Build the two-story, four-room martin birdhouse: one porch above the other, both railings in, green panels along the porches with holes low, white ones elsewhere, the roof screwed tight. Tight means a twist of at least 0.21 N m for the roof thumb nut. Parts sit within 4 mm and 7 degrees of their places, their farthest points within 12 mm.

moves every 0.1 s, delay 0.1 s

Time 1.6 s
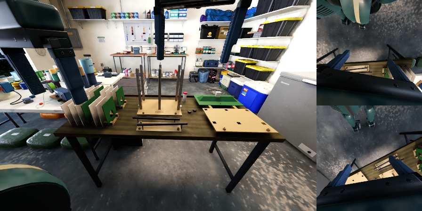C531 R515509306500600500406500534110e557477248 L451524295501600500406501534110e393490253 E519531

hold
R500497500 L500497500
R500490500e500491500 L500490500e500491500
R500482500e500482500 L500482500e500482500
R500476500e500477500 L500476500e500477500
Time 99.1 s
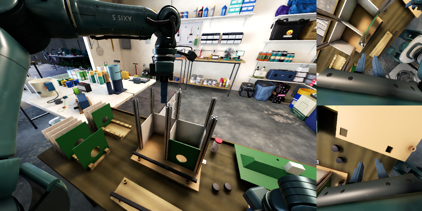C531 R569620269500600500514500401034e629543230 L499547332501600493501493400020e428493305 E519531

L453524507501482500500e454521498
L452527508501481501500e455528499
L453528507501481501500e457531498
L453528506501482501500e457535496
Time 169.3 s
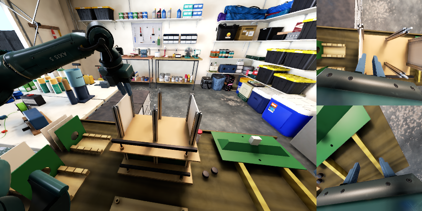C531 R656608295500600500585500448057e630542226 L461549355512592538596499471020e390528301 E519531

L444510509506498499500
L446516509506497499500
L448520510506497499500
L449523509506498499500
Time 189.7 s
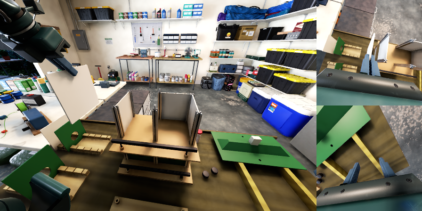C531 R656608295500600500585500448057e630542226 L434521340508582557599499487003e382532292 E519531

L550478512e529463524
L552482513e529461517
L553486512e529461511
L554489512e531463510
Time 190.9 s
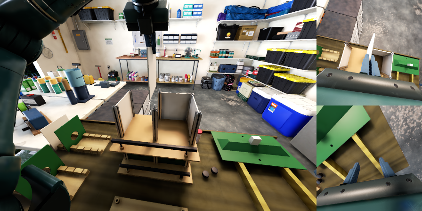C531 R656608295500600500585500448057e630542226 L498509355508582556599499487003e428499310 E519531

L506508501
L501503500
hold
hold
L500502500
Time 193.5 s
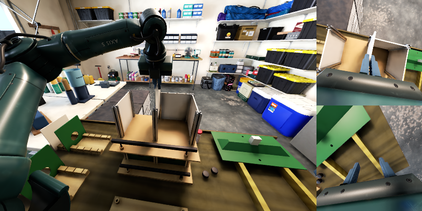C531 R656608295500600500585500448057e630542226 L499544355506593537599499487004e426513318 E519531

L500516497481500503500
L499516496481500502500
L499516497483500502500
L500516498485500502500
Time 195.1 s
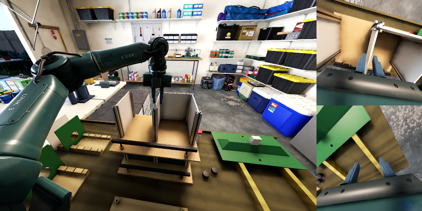C531 R656608295500600500585500448057e630542226 L499556354500600500599500487020e432519322 E519531

L469477504505500499500
L455486506507500499500e460497486
L447495507508500499500e453503483
L444499507508500499500e451509481
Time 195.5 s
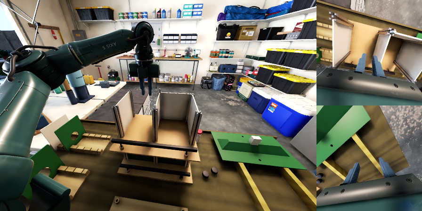C531 R656608295500600500585500448057e630542226 L482549356502599510599499487020e417518317 E519531

L443500508508500499500e453512479
L443500508509500499500
L443501507509500499500
L444504507509500499500
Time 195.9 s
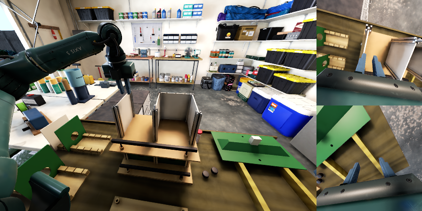C531 R656608295500600500585500448057e630542226 L458550359504597522599499487020e398524308 E519531

L445508508508500500500
L447514508508500500500
L448518507508500499500
L448521507508500499500
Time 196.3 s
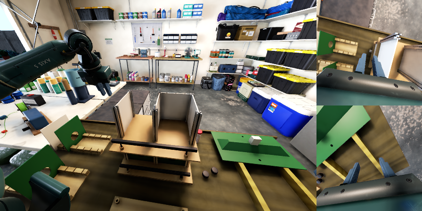C531 R656608295500600500585500448057e630542226 L435555363506594534599499486020e384535295 E519531

L448521507508500499500
L448521507508500499500
L448522506508499499500
L448522506509499499500
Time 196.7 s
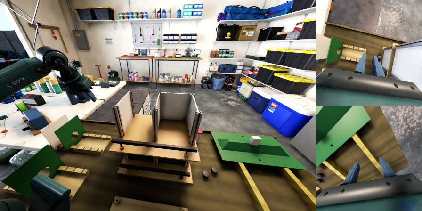C531 R656608295500600500585500448057e630542226 L413564366507589545599499487020e375544281 E519531

L448522506509500499500
L448521507508500499500e493517472
L449521507508500499500e495516477
L449521507508500499500e496513478
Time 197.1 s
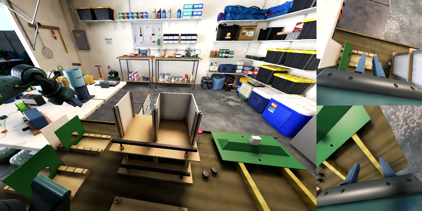C531 R656608295500600500585500448057e630542226 L391573369509583555599499487020e371551269 E519531

L448521506508500500500e497509480
L448521506508500499500e498508484
L449521506508500499500e500510490
L448522506508499499500
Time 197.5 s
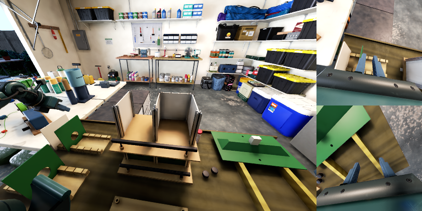C531 R656608295500600500585500448057e630542226 L369582371510576564599499486020e370555262 E519531

L450520507509500499500
L452521506508500500500
L458519505507500500500
L473520503
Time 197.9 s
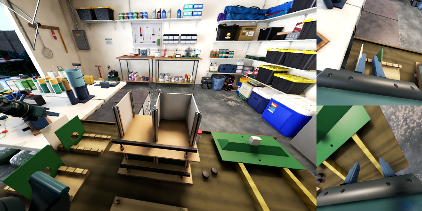C531 R656609295500600500585500448057e630542226 L349591374511568573599499486020e371556264 E519531

L488520502502500500500
L497513501
hold
hold
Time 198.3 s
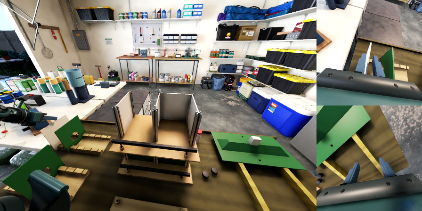C531 R656609295500600500585500448057e630542226 L346597375511566574599499486020e371557265 E519531

hold
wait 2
L501509500500500500496e500504501
L501517500e501506500
L500520500
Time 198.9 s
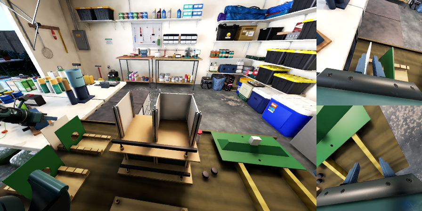C531 R656608295500600500585500448057e630542226 L346599375511567574599499486016e371557265 E519531

L500516500
L500510500
hold
L500500500500499500500
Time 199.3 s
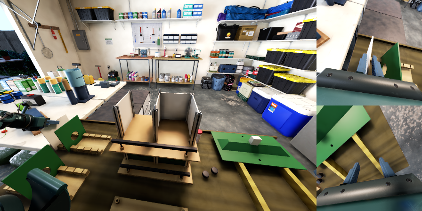C531 R656608295500600500585500448057e630542226 L346604375510566574599499487016e371558266 E519531

L500500500500499500484
hold
hold
hold
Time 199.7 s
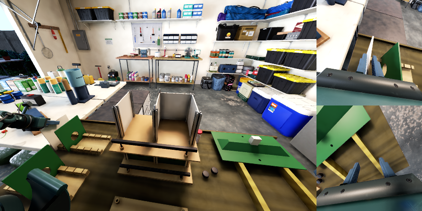C531 R656608295500600500585500448057e630542226 L346605375510566574599499487015e371558266 E519531

hold
hold
hold
hold
L500491500
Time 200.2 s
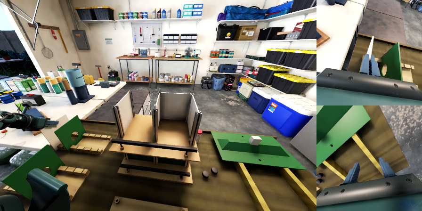C531 R656608295500600500585500448057e630542226 L346605375510566574599499487003e371558266 E519531

L500481500
L501470500500501500500
L503461500
L509453500500503500500e499497500
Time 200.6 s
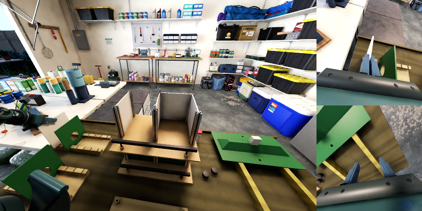C531 R656608295500600500585500448057e630542226 L347595375510566574599499487003e371556265 E519531

L515448501500505500500e500497503
L520446502500506500500e501495504
L524447502500507500500e501492508
L528450502500509500500e502492510
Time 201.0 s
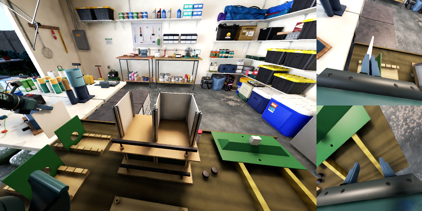C531 R656608295500600500585500448057e630542226 L353574375515567573598499480003e371554267 E519531

L531452502500510500500
L537457502500512500500
L543462502500514500500
L548467502501516500500
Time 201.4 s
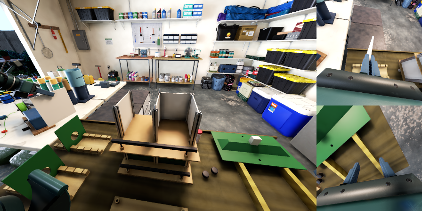C531 R656608295500600500585500448057e630542226 L367555375527567570594499465003e372549272 E519531

L551469502500517500500
L551471502500517500500
L552471502500517500500
L551472502500516499500
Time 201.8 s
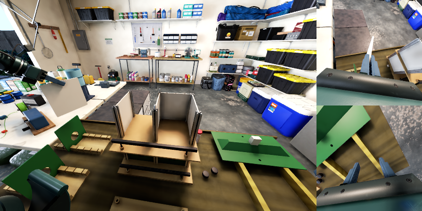C531 R656608295500600500585500448057e630542226 L389542376542567561582500443003e374544280 E519531

L551471502500516499500
L551471501500517500500
L551470501500517500500e515477522
L550470501500516500500
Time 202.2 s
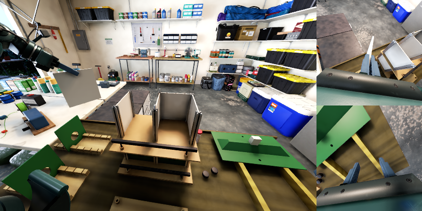C531 R656608295500600500585500448057e630542226 L410530376556567549566500425003e380536289 E519531

L550470501500516500500
L551473501500517500500
L552474501500517500500
L553478501500518500500
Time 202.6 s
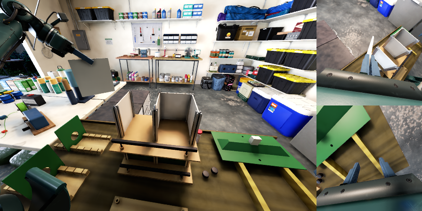C531 R656608295500600500585500448057e630542226 L431518376566567534546499411003e390525300 E519531

L554482500501518499500
L556489500500518499500
L556492500500519500500
L557494501500519500500
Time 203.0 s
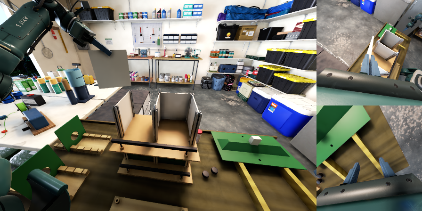C531 R656608295500600500585500448057e630542226 L455511376573566515521499402003e404518310 E519531

L556494501500519500500
L553495500500517500500
L547496500501515500500
L531502500501511500500
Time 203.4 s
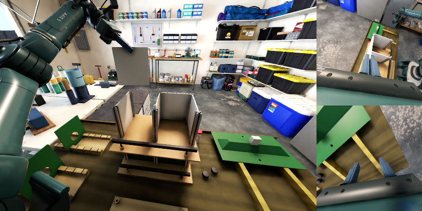C531 R656608295500600500585500448057e630542226 L477509376575566496495499400003e425513318 E519531

L516509500500506500500
L505508501
hold
hold
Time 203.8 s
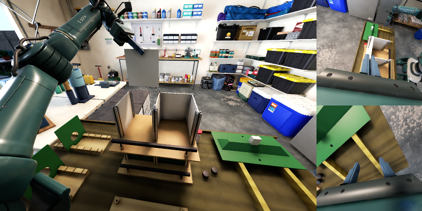C531 R656608295500600500585500448057e631542226 L484511376574566490487500401003e429514319 E519531

L500500499
hold
L499500500
L500500500
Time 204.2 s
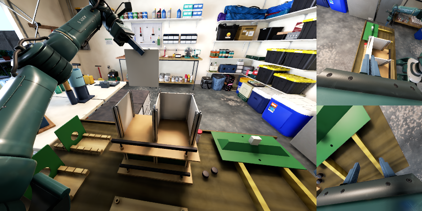C531 R656608295500600500585500448057e630542226 L484511376574567490487500401003e429514319 E519531

L501502500
L501505500
L500508500500501499500
L499510500e490504499
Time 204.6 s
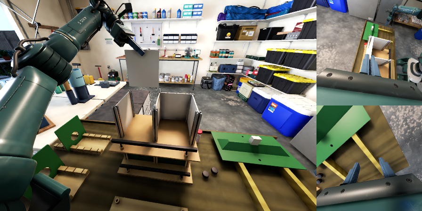C531 R656608295500600500585500448057e630542226 L484512376574567490487500401003e427515320 E519531

L500512500
L500513500
L500514500
L500512500
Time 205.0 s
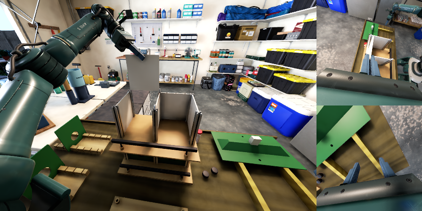C531 R656608295500600500585500448057e630542226 L484518376574566490486500401003e423518319 E519531

hold
L500502500
hold
hold
L500513500500500500506
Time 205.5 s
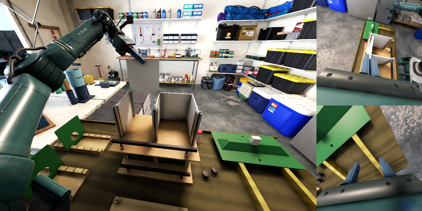C531 R656608295500600500585500448057e630542226 L484520376574566490486500401003e421519319 E519531

L500527500
L499538500
L499539500500500501500
L499532500500500507500
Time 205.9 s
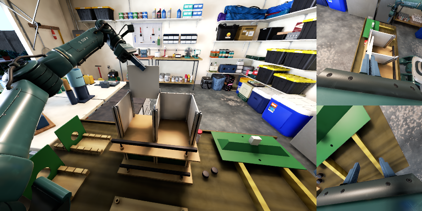C531 R656608295500600500585500448057e630542226 L484532376574566490486500401004e415527319 E519531

L500522500501500514500
L499516500502500520500
L497514500503500521500
L497514500503500521500
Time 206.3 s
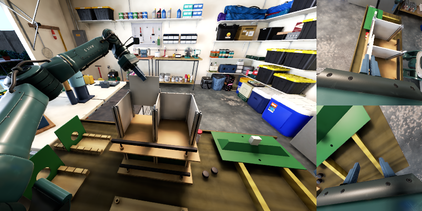C531 R656608295500600500585500448057e630542226 L484541376560579491486499401004e418524320 E519531

L497515501503500521500
L497514501503500522500
L497513500503500522500
L497513500503500521500
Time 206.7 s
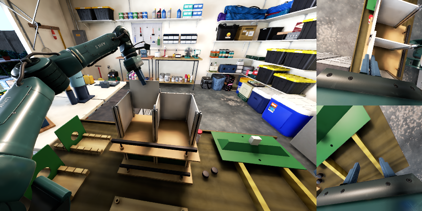C531 R656608295500600500585500448057e630542226 L483547377534594495486500401004e425520321 E519531

L497513501503500520500
L497512501503500519500e519490501
L497512500503500518500
L498518500502500512500
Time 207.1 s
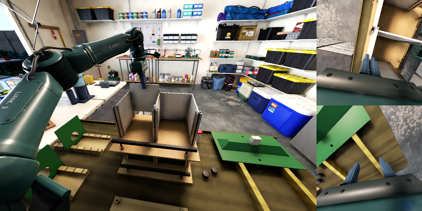C531 R656608295500600500585500448057e630542226 L483552377508600499487500401004e433517321 E519531

L499523500
L499521500
L499514500499500499510
L500506500
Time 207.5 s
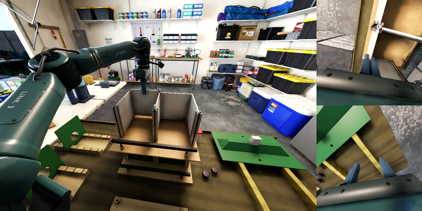C531 R656608295500600500585500448057e630542226 L482560377500600500487500401003e432519322 E519531

hold
hold
hold
hold
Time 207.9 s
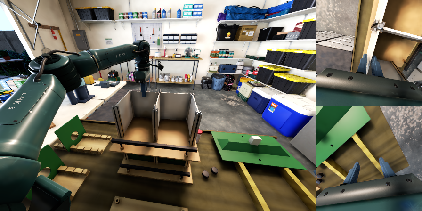C531 R656608295500600500585500448057e630542226 L482561377501600499487500401014e432520322 E519531

hold
hold
L500498500500500500506
L499487499
L496475497500498500500
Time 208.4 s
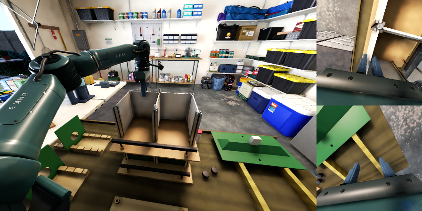C531 R656608295500600500585500448057e630542226 L482561377501600499487499401019e432519322 E519531

L486472491500494499500
L474477484500489497500
L462488478500485496500
L456496474500482496500
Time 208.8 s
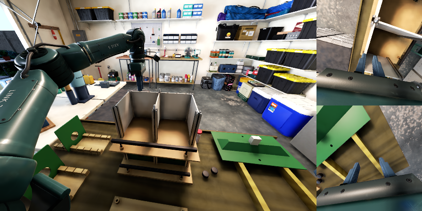C531 R656608295500600500585500448057e630542226 L474550372504600500498500400020e420516318 E519531

L454500472500481496500
L454501472501480496500e447510471
L454505472501480496500
L454509472500481496500
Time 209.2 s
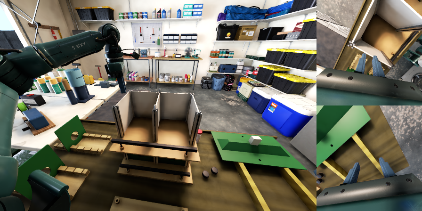C531 R656608295500600500585500448057e630542226 L455550361509600503526501403020e398521306 E519531

L454514473500481496500
L455519474501482496500
L456522474502482497500
L456524474502482497500
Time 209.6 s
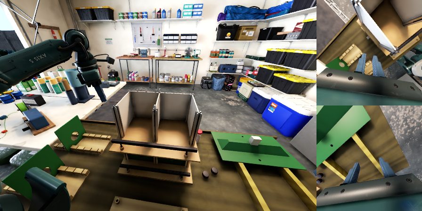C531 R656609295500600500585500448057e630542226 L436557350514599508551500414020e381534291 E519531

L456524474502482497500
L456525475502482497500
L456525475502482498500e486542456
L456525475502482498500
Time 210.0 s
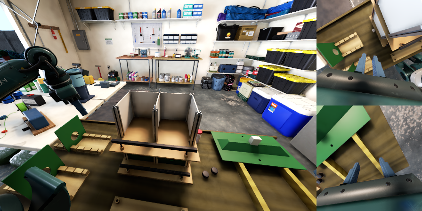C531 R656608295500600500585500448057e630542226 L417567339515598515572500430020e372551273 E519531

L456525475503482498500e495535452
L456525475503482498500e497522446
L455524474503482498500e499510441
L455524474503483498500e503503443
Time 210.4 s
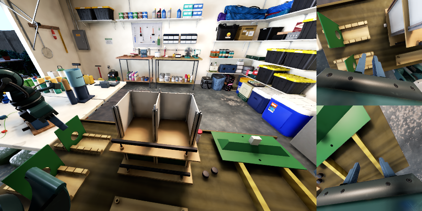C531 R656608295500600500585500448057e630542226 L398578329514596523587499451020e370562250 E519531

L455524475503483499500e507507447
L455524476504482499500
L458523477504483499500
L463523479503485500500
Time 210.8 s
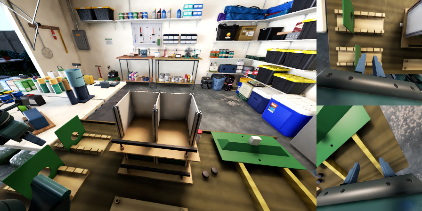C531 R656608295500600500585500448057e630542226 L379588318509594531597499475020e374566230 E519531

L477523487502491500500e510511481
L490522494501496500500e507510490
L497514499
hold
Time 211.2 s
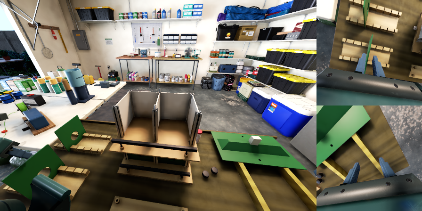C531 R656608295500600500585500448057e630542226 L371597313506594535599499487020e378570224 E519531

hold
L501500500
L501502500
L500508500
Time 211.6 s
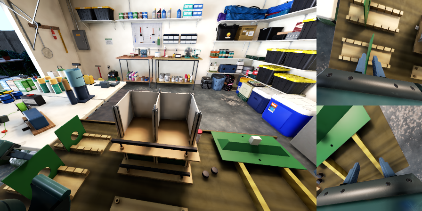C531 R656608295500600500585500448057e630542226 L371598313505594535599499486020e378570224 E519531

L500515500499499500496
L502519500
L504517500500500500500e504506497
L503510500
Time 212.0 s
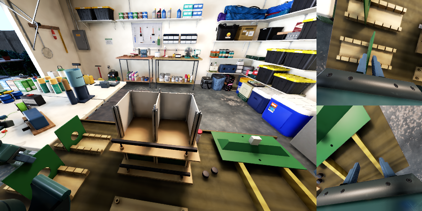C531 R656608295500600500585500448057e630542226 L371605313505594534599499487016e379571222 E519531

L501504500
hold
L500500500500500500484
hold
